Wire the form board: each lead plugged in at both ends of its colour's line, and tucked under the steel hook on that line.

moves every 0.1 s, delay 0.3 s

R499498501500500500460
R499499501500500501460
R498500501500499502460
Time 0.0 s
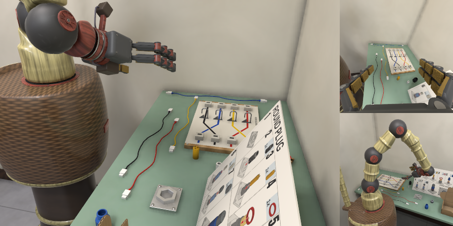C526 R487552422553546571585473454132e423436428

R497502502500498505500
R496504502500497508500
R496507502499496512460
R495509501499495515460
R494511502499495517460
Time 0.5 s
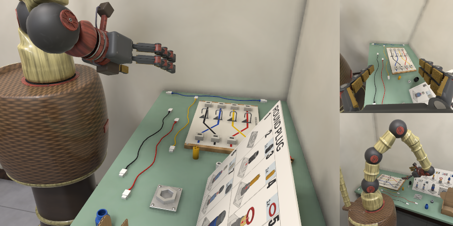C526 R486552422551547572586476455128e423436428

R494512502499495518460
R493512502497495518460
R493512502496495518460
R493511502495495518460
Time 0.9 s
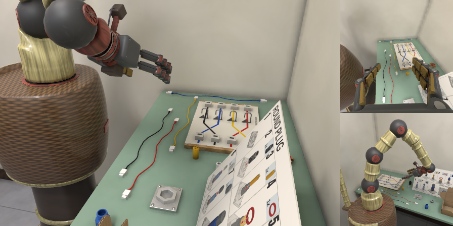C526 R485557422535557574592494461094e427437428

R493512502494495518466
R493513501493495517500
R493513501492495516500
R492512502491495516500
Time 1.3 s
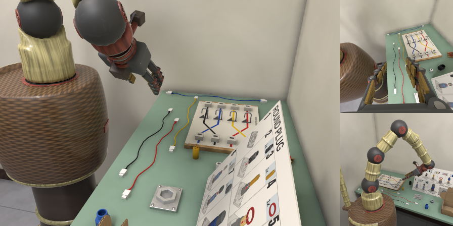C526 R482562423514566573593517467057e433438429

R492513502490495516500
R493514502489495515500
R493514501488495514500
R493514501487495513500
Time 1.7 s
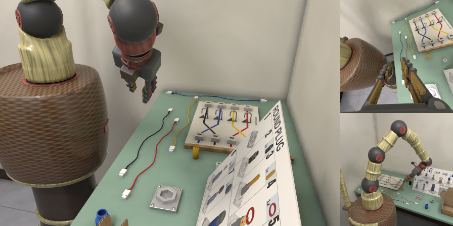C526 R480568423492575566589535471032e439439430

R492514501486496512500
R492514501484495510500
R492514501483495509500
R492515501483495507500
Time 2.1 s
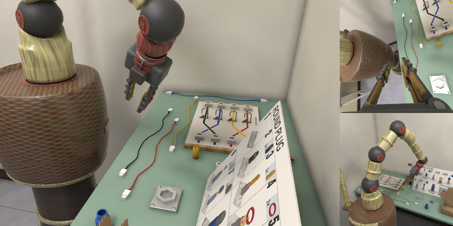C526 R477575423472581552582548470032e445441434

R492516501483495506500
R492516501482495505500
R493516501482494503500
R492517501482494501500
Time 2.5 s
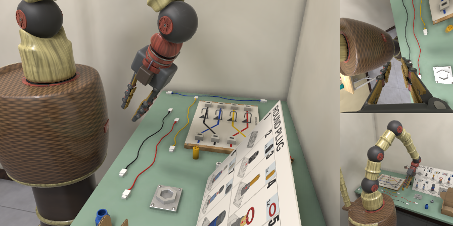C526 R474581423458585531577551463032e450441440

R492517501482494499500
R492517501482494497500
R492518501483493495500
R492518501484492493500
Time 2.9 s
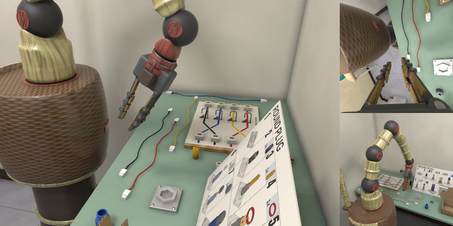C526 R471590423452588502578544456032e454442449

R492517501485492491500
R492517501486492489500
R492517501488492487500
R492517501491492487500
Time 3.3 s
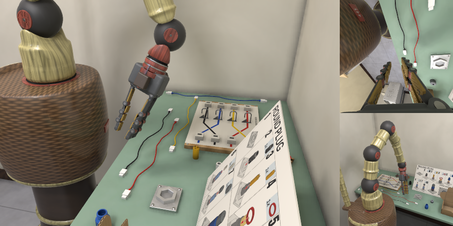C526 R469597423458588479584530455032e455442454

R493517502493493488500
R494517501495494490500
R496515501497495492500
R497511500498497495500
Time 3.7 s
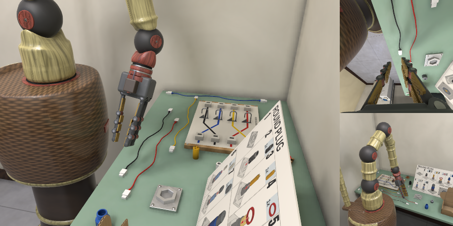C526 R466605423476588460592508462032e451444460

R499507500
R499504500500499499500
hold
R498499500500500499500
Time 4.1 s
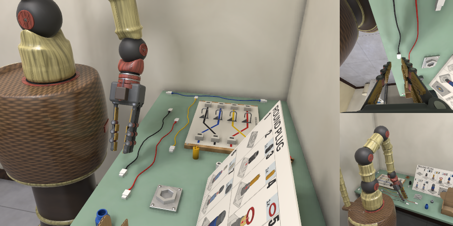C526 R464611423489588454595496468032e446450463

hold
hold
hold
hold
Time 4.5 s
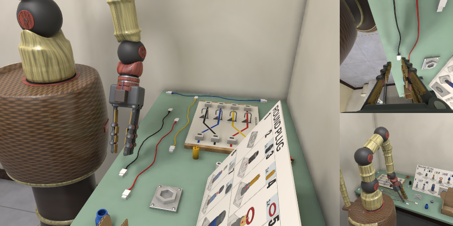C526 R464613423490588454595495469032e445451463

hold
R499498499
R498497499
hold
hold
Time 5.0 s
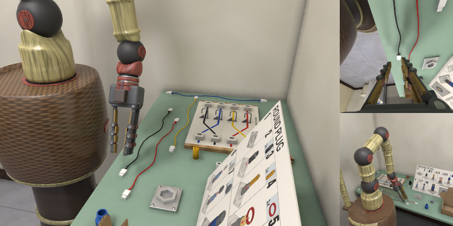C526 R464613423490588454595494469032e445451463

hold
R501504497499500501500
R502510495497501501500
R503517492496501501500
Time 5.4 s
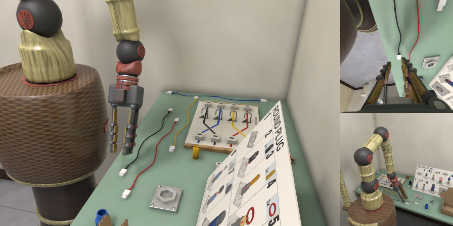C526 R464612423490588454595494469032e445451463

R504520490496501501500
R502520491497501501500
R500516495498500500500
R499510498
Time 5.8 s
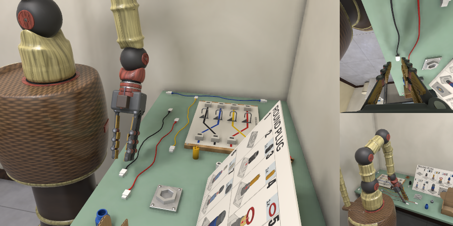C526 R466619420488586450595495468032e451458461

R498505499
Re468514509
R499500500
hold
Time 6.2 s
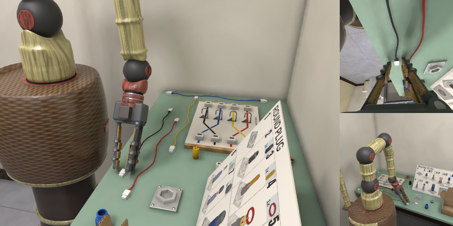C526 R466624419487585448595495468032e453463460

hold
R499501500
R499503500
Re499506501
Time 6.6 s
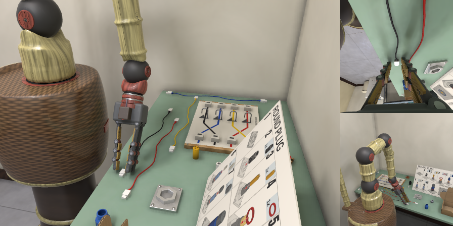C526 R466624418487585448595494468032e453464460

hold
hold
hold
R499501500501500501468
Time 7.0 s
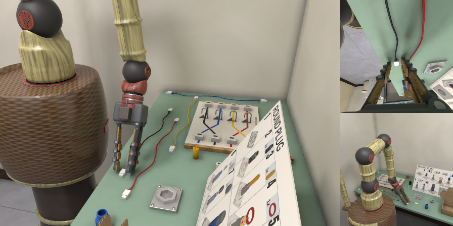C526 R466624418488584448595494468032e452464461

R499500500
hold
hold
hold
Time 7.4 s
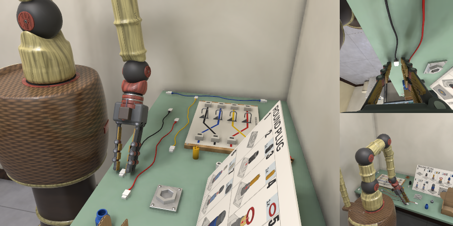C526 R466624418488585448595494468032e451465461

R497500501500500501500
R497500501
hold
hold
